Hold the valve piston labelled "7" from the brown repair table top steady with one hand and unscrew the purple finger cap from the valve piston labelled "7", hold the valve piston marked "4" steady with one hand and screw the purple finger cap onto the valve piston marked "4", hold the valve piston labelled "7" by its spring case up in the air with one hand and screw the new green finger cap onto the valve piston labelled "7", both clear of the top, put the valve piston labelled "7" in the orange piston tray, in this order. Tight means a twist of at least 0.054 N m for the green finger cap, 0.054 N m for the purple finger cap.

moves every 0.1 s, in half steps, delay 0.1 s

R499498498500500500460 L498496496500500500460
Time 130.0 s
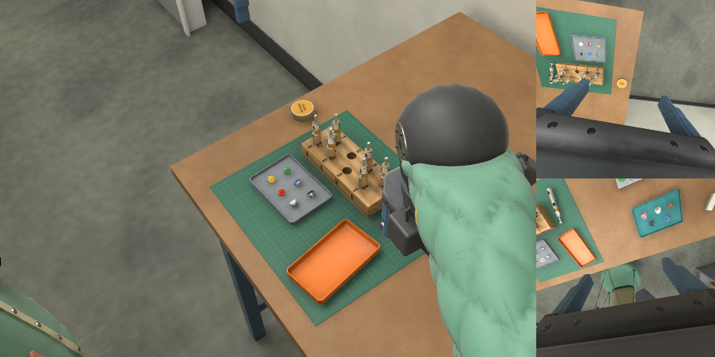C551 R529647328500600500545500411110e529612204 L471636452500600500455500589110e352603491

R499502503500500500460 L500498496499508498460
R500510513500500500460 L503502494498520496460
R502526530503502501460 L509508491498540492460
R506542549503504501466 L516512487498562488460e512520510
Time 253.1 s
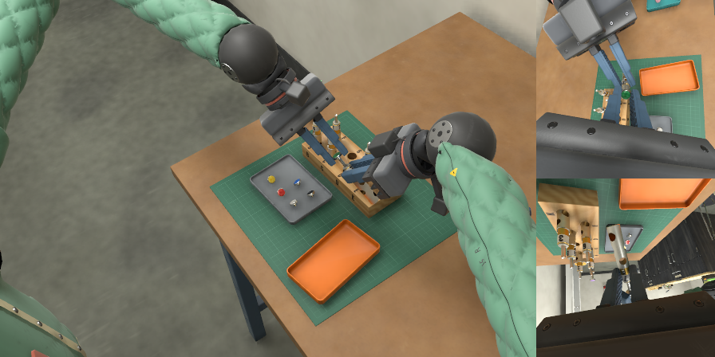C551 R515685396437567540447500415013e548645248 L511678399557574465418549471015e382629498

L500496496564582462500
L498496496565584461500e509504500
L499498498564582462500
L498498496564582462500e507504501
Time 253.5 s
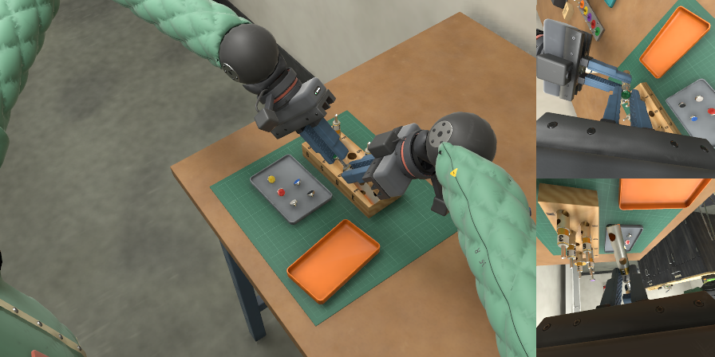C551 R515685396437567540447500415013e548645248 L511678399557574465441567545015e382629498

L498498496564582462500
L498496496564582462500e510500497
L498496496564582462500
L498498496564582462500
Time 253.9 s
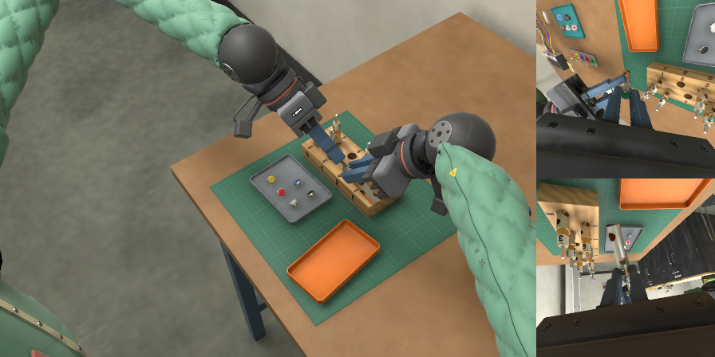C551 R515685396437567540447500415013e548645248 L511678399557574464502542591015e382629498

L499498498565582461500e511502499
L499498498565582461500
L499496498565582461500e510498497
L499498498565582461500
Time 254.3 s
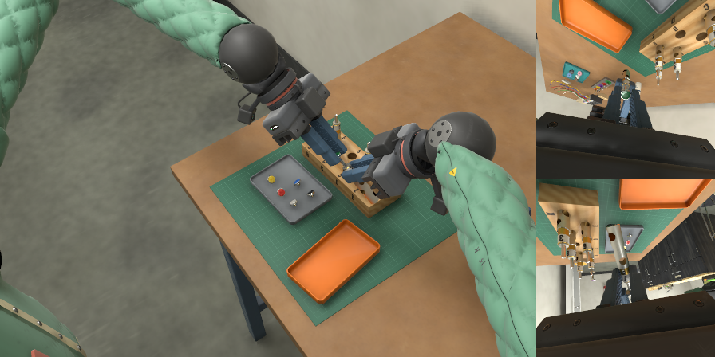C551 R515685397437567540447500415013e548645248 L511678399557574464563489577015e382629497

L499496498565582461500
L499496498564580462500e509502500
L499498498564580462500
L499498498564582462500
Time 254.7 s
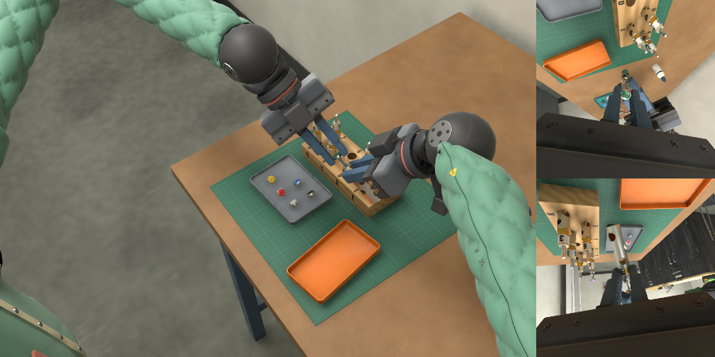C551 R515685397437567540447500415013e548645248 L511678399557574465582444513015e382629497

L499498498565584461500e507506501
L499498498563580460500
L501496497564582459500e508500498
L499496498565582461500
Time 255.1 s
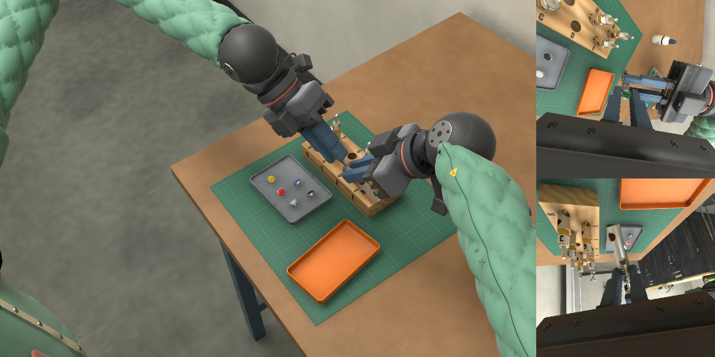C551 R515685397437567540447500415013e548645248 L511678399557574465547435440015e382629498

L501496497564582462500
L501498497565584461500e511500499
L499498498564582462500
L498496496548562470500
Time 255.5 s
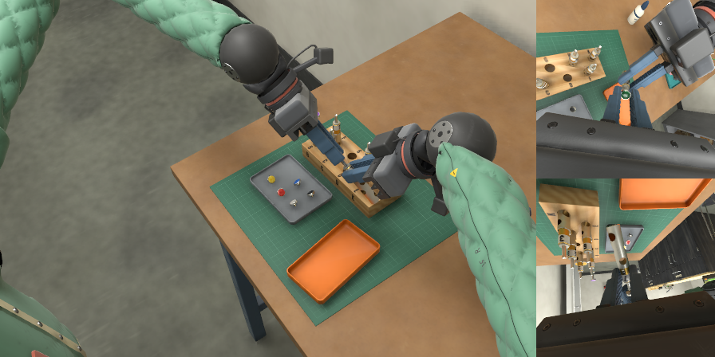C551 R515685397437567540447500415013e548645248 L511678399557574465481470407015e382629497

L498496496524530485500
hold
L501498497
hold
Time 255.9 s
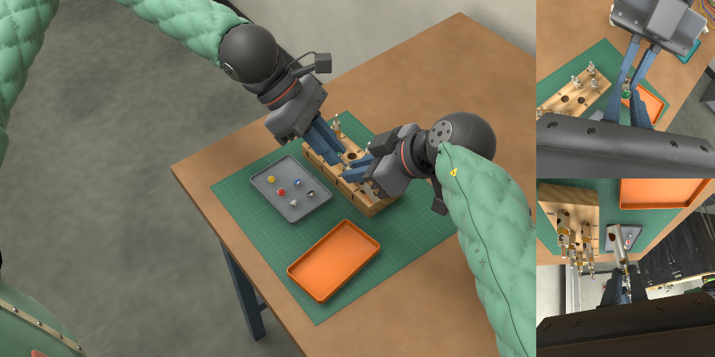C551 R515685396437567540447500415013e548645248 L511678399557574464459488410015e382630498

hold
L499496498500498500510
L498496496500498500507
hold
hold
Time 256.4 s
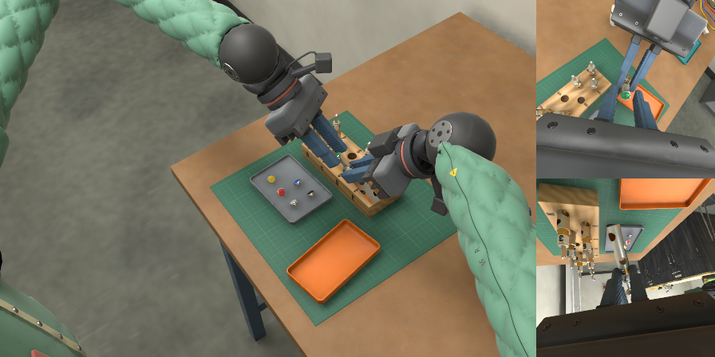C551 R515685396437567540447500415013e548645248 L511678399557574465460488409022e382629498

L499498498496494502500
L499498498474466516500e510498497
L499498498451436531500
L500496496440422536500
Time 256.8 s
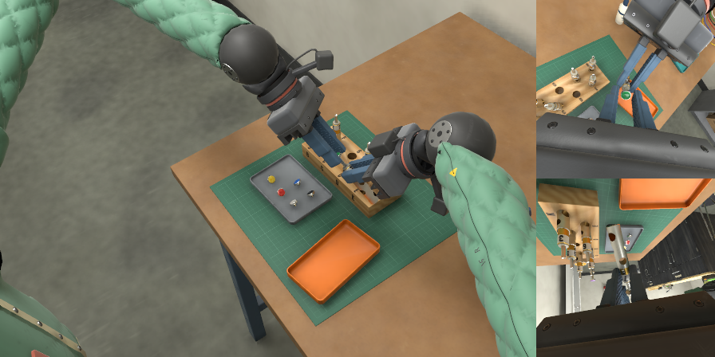C551 R515685396437567540447500415013e548645248 L511678399557574465486466407022e382629497

L500496496438420537500e509504500
L498498496436418538500
L499496498436416538500
L499496498436416538500e507504501
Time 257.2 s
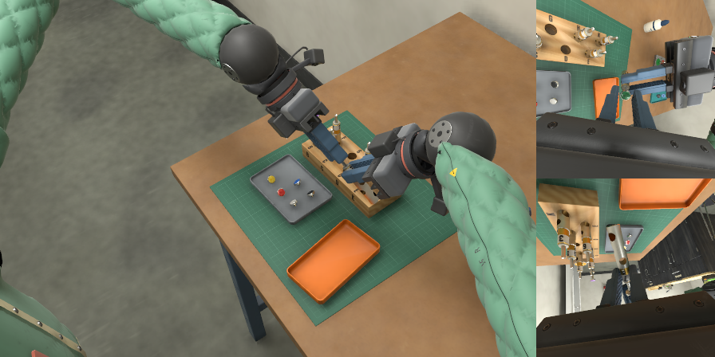C551 R515685396437567540447500415013e548645248 L511678399557574465550435443022e382630498

L498498496435416539500
L498498496436420538500e510500497
L499498498437418540500
L501496497437418540500
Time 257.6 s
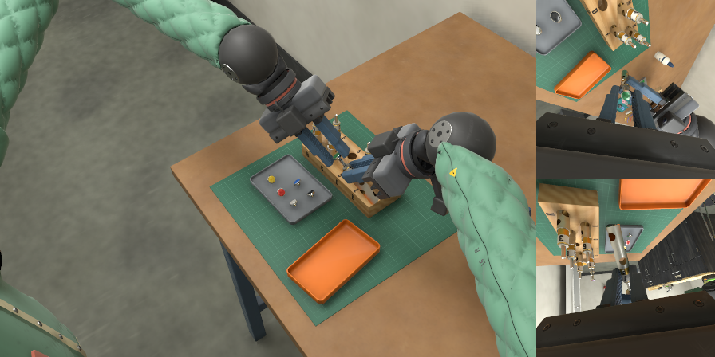C551 R515685396437567540447500415013e548645248 L511678399557574465582445517022e382629497

L500496496436418538500e511504499
L498498496436418538500
L498496496436418538500
L499496498438420537500e507506501
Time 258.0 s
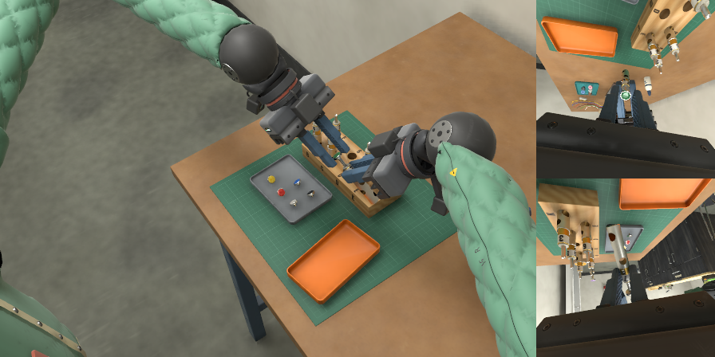C551 R515685396437567540447500415013e548645248 L511678399557574465560492580022e382630498

L499498498436418538500
L498498496436418538500e510498497
L498498496436418541500
L500496496436418538500
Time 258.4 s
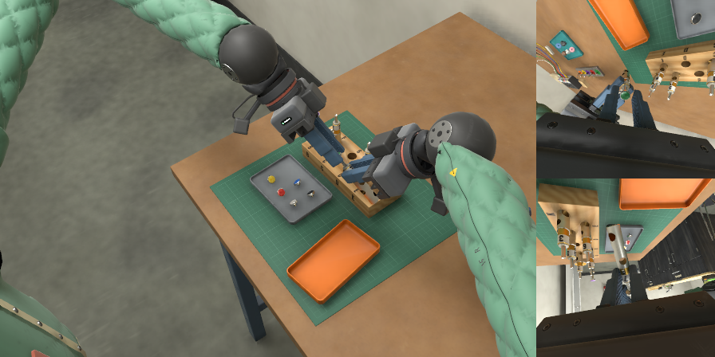C551 R515685396437567540447500415013e548645248 L511678399557574464499544590022e382629497

L501496497438418537500e511504499
L499498498436418538500
L498498496436418538500
L498498496436418538500e507504501
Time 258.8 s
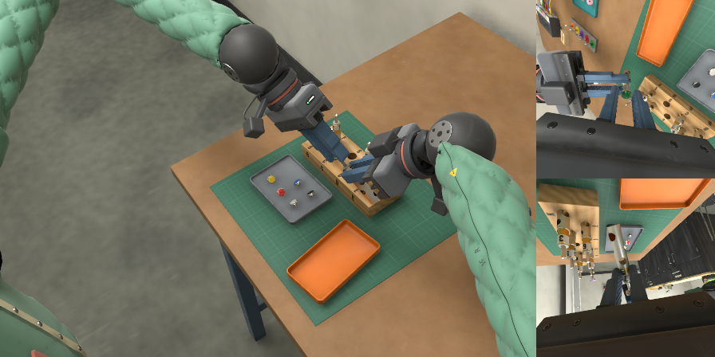C551 R515685396437567540447500415013e548645248 L511678399557574465438567541022e382630498

L498496496436418538500
L498496496436418538500e510500497
L499498498440424536500
L499498498462452522500
